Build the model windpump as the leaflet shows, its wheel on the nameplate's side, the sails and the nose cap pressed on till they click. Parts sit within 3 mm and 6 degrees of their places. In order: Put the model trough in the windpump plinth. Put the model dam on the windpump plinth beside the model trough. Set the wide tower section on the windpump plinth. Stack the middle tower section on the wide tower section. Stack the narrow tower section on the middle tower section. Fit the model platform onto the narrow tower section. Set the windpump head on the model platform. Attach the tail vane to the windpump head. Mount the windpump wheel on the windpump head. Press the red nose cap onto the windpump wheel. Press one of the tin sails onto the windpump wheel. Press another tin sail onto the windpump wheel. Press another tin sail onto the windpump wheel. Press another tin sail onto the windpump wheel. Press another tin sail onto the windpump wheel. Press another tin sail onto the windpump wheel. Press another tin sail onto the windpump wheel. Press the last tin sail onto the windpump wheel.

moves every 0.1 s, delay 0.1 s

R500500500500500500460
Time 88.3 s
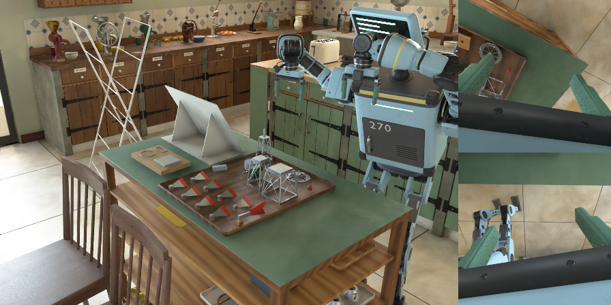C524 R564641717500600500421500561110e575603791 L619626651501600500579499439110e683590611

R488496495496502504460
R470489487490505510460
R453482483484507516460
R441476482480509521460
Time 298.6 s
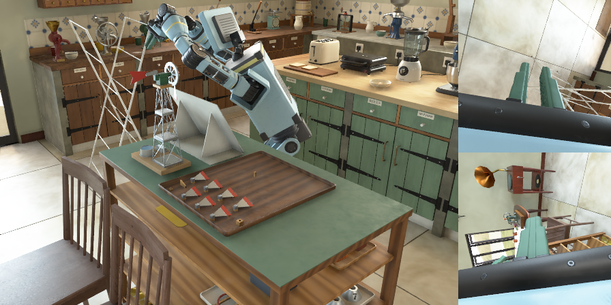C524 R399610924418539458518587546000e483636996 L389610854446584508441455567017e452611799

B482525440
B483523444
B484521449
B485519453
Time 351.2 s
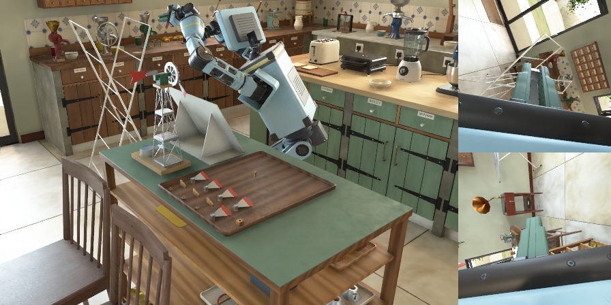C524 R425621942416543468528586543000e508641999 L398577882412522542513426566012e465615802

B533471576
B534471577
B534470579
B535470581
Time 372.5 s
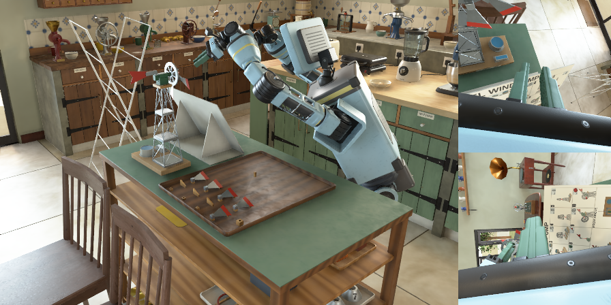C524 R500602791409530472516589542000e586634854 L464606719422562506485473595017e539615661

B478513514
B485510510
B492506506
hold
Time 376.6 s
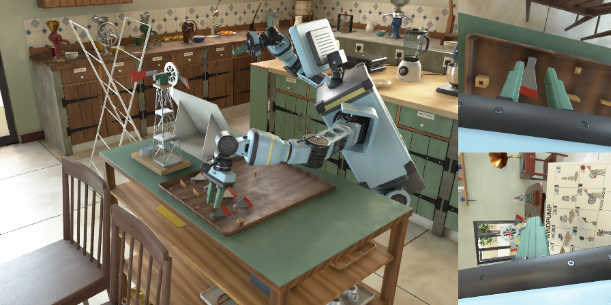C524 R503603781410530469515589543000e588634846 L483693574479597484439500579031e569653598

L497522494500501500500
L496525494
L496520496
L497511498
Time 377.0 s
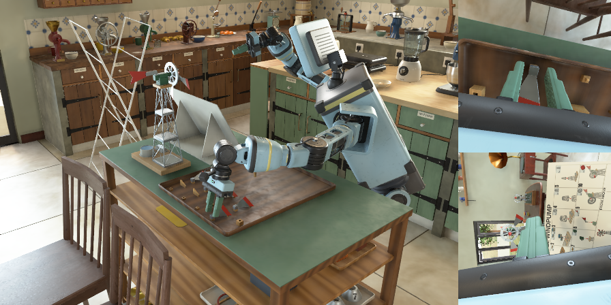C524 R503603781410530469515589543000e588634846 L482701572480597484440500580031e568655598

hold
hold
L501500500500500500469
hold
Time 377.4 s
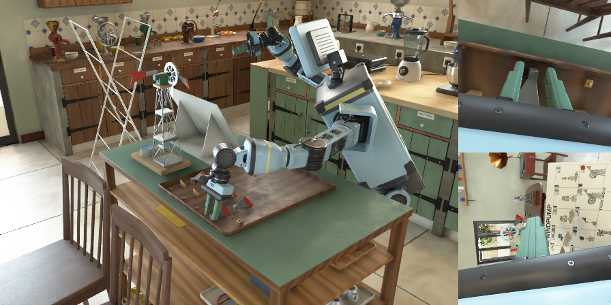C524 R503603781410530469515589543000e588634847 L481703571479597484440500580021e567656599

L500500500
hold
hold
hold
L500491500
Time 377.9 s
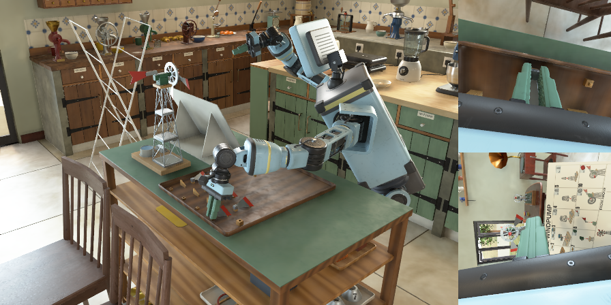C524 R503603781410530469515589543000e588634846 L481703571479597484440500580012e567656599

L500481501
L500469503
L500461507500501501500
L500455522502502505500
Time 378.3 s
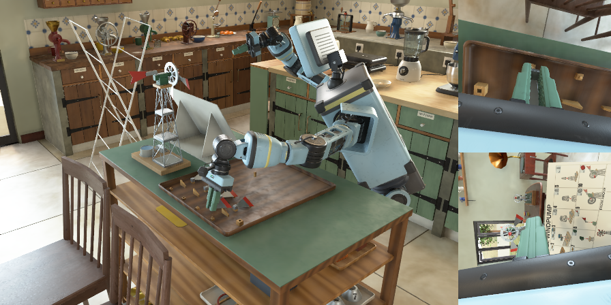C524 R503603781410530469515589543000e588634847 L481691573479596485440500580012e567652599

L500453536503503508500
L501455546504504509500e515490491
L501459552504504509500
L501462555504504508500
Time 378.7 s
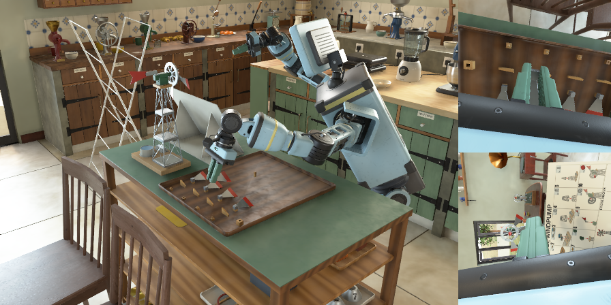C524 R504602781410530469515589543000e588634847 L481671591465593490445488583012e572648596

L500464556504504508500
L500464557504503508500
L501466558504503508500
L501466558505504508500
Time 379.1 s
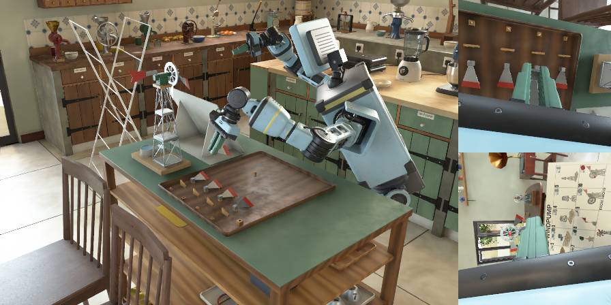C524 R503603781410530469515589543000e588634847 L481656615454589497451478584012e571646597

L500466557505504508500e490487510
L500466557504503508500
L501465557504503508500
L501465558504504508500
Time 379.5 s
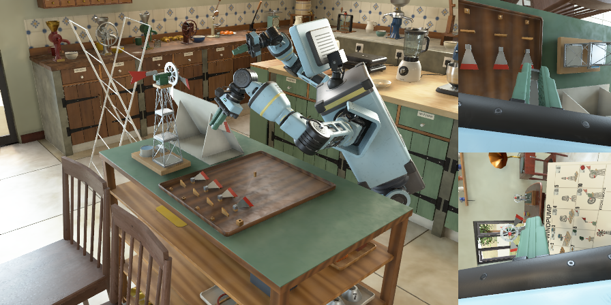C524 R503602781410530469515589543000e588634847 L482641640444582505459467585012e566640602

L500466557504504509500
L500466557505503509500
L500465557505503509500e485480524
L500464557504503509500e486479526
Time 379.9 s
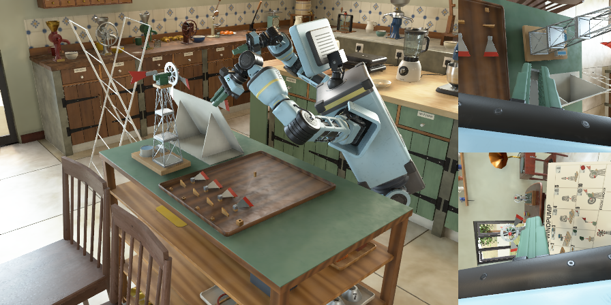C524 R503603781410530469515589543000e588634847 L482626665434574513468457584012e559633612

L500464557504503509500e486479529
L500464556505503509500
L499464556505503509500
L499463556506503510500
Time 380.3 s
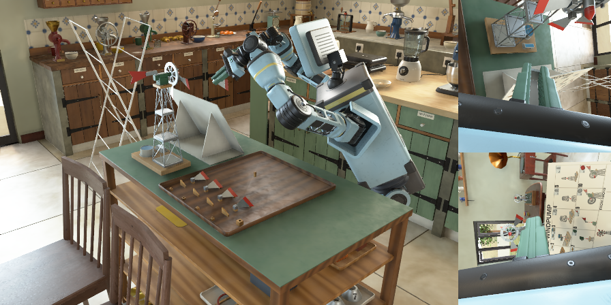C524 R503603781410530469515589543000e588634847 L482611689426564521478448582012e553624625

L499462555506503511500
L499461555506503511500
L499462553506503511500
L499468544507502511500
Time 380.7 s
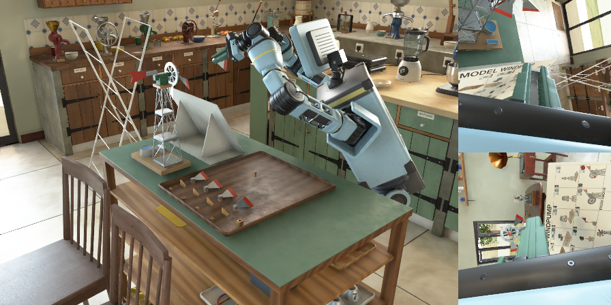C524 R503603781410530469515589543000e588634847 L481594713418549529490438578012e549616642

L499475532506502511500e500491517
L499486517
hold
hold
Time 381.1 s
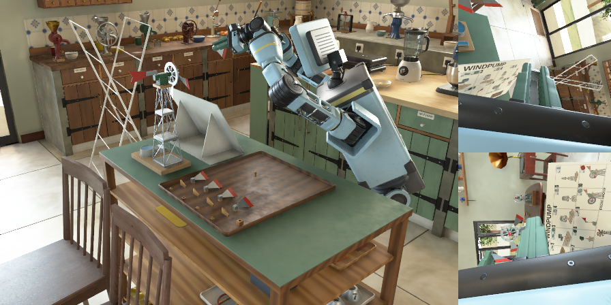C524 R503603781410530469515589543000e588634847 L481587722414539533498433575012e549614647

hold
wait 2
B503498498
B508494495
B513490492
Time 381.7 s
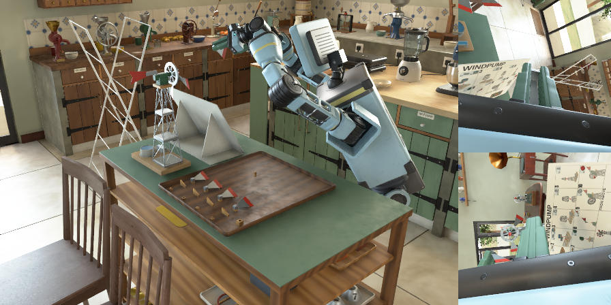C524 R503602782409530470515589543000e587634848 L480587723414539533498433574012e548614649

L498501503500500500500 B519486489
B524483485
B529479482
B533475479
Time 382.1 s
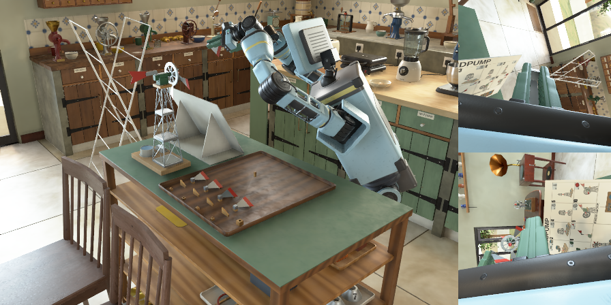C524 R497602798408530474517589542000e585634860 L472587740416539537502433574012e537614662

L499501502 B538472477
B541469475
B544467472
B547465470
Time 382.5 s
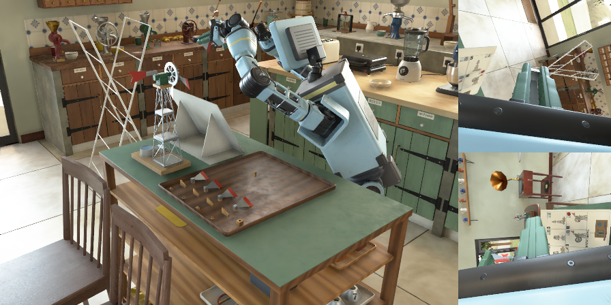C524 R489603825407530481520589541000e581634881 L459588770419539543507433574012e518614687

B550463469
B552461468
B552460467
B553459467
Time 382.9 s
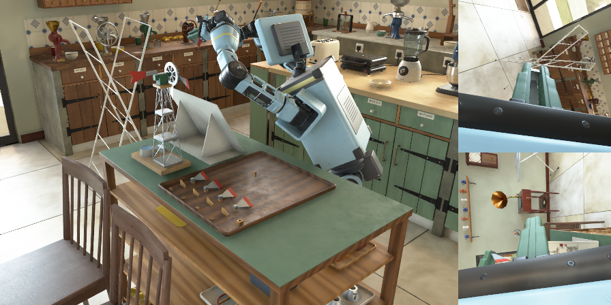C524 R481603861405530490524589539000e579634907 L446588809423539551514433573012e497614721

B553459467
B553460467
B552461467
B550462469
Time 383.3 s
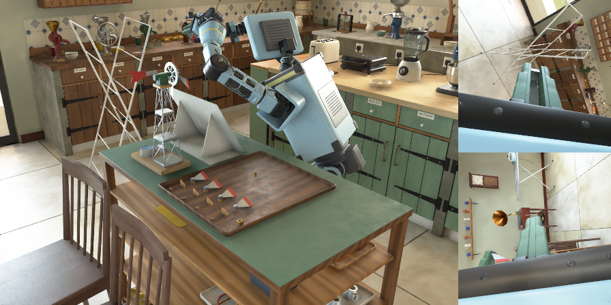C524 R478603900405530499528589536000e579634935 L437588851429539558521433571012e479614758

B548463470
B545466471
B542468473
B539471476
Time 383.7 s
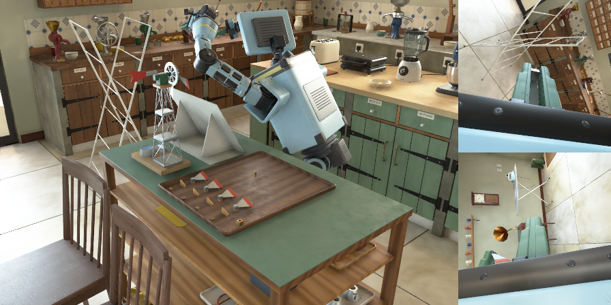C524 R478603929405530507530589534000e581634954 L434588884433539563527433570012e469614783

B535474479
B530478481
B526481484
B521485487
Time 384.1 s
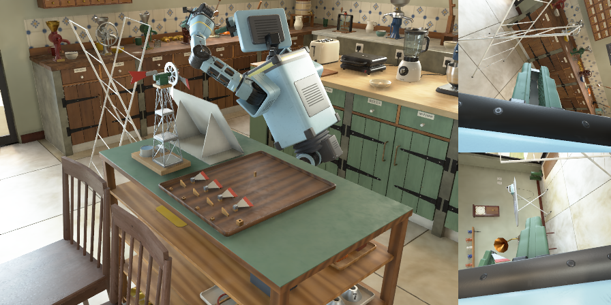C524 R479603955405530513533589531000e584634976 L432588912438539568531433568012e460614814

B516489490
B510493494
B504496497
B501498501
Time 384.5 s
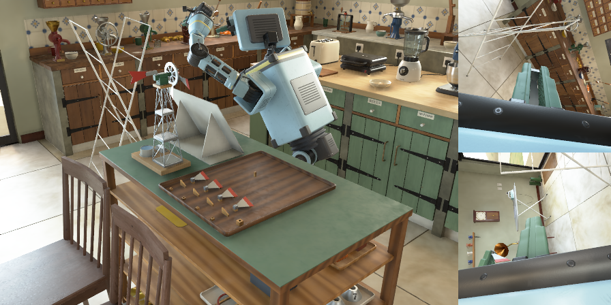C524 R480603963406530515533589531000e585634981 L432588921439539569533433567012e458614823

B502498506
B505496511
B508494516
B510491521
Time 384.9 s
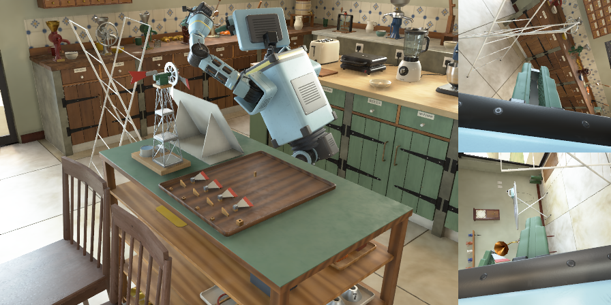C524 R477602961405530513532589532000e583634983 L430587919438539568531433567012e458614822

L500500501 B511489526
B513488530
B515486535
B517485540
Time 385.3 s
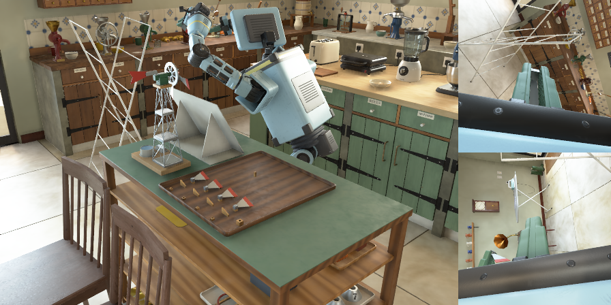C524 R465602959405530504529589535000e567634991 L423587912432539562525433570012e460614818

B519483544
B522481548
B523480552
B525479556
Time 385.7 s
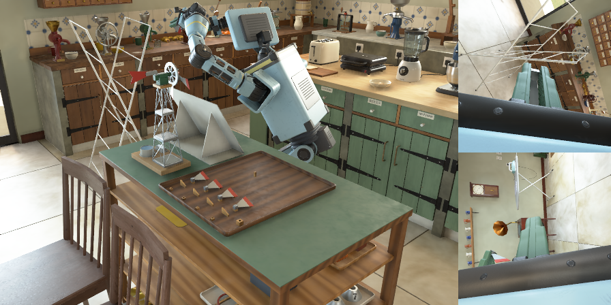C524 R448602953405530490524589538000e544634999 L412587901423539551515433573012e462614812

B527477560
B528475564
B529475567
B531474570
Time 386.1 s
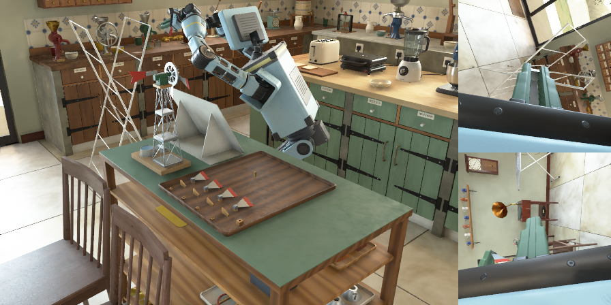C524 R426603942409530472516589542000e512634999 L401588884415539536501433575012e467614806

B533473573
B534472576
B535470579
B536470580
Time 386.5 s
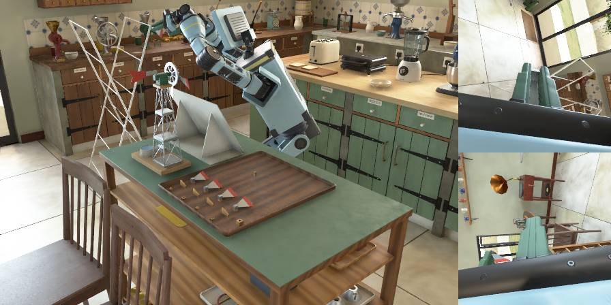C524 R403603922417530453507589545000e474634999 L392588860409539516484433573012e474614799

B537469582
B538469583
B539468585
B539468586
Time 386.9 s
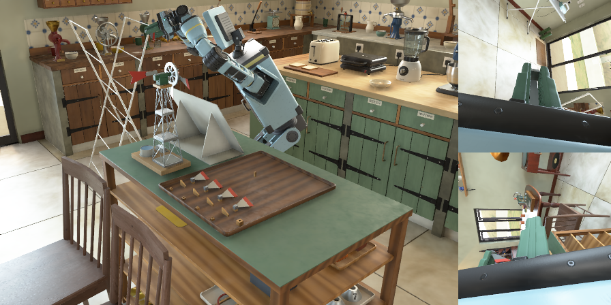C524 R384602896432530433495589545000e432634992 L389588833408539493466433566012e483614795

B539468587
B539468587
B539468587
B540468588
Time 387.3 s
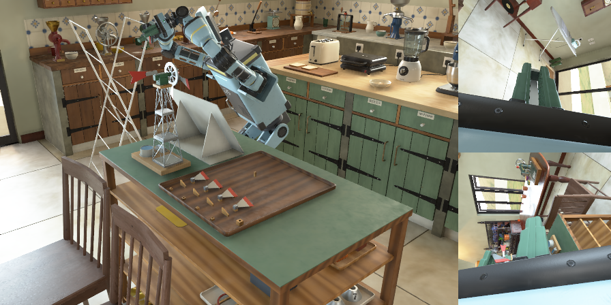C524 R372603864451530418484589542000e394634969 L393588805413539469450433555012e494614792

B540468588
B539468587
B538468585
B538469584
